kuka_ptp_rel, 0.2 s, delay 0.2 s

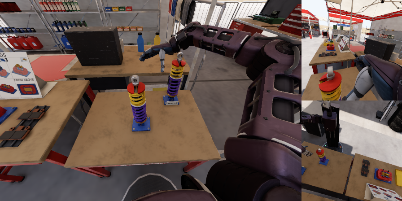R joints 118 52 -117 79 -23 55 161, 537 -153 1142, -26 56 -79, 80 58 15, 81, tips 13 -21 97, 18 100 98, 3 101 99, -11 100 96, -24 97 79. Torso joints 654. Base. Head -17 48. Camera 127 -26 1374, 64 -20 -74, -30 -96 0

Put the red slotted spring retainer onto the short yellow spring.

END
